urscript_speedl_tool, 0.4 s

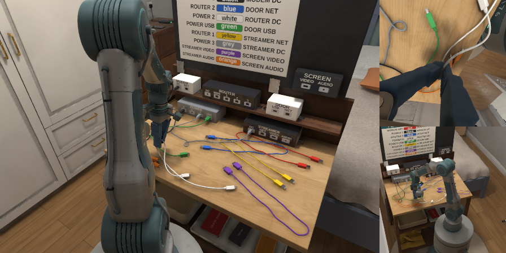R -147 578 749, -11 99 -6, -52 -11 -85, 0. Base. Camera 645, -3 56 83, 100 5 0

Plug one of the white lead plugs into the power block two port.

speedl(in_tool([-0.085, -0.022, 0.093, -0.05, 0.00, 0.00]), a=5)
rq_move(254)
set_base([0.000, 0.000, 0.000])
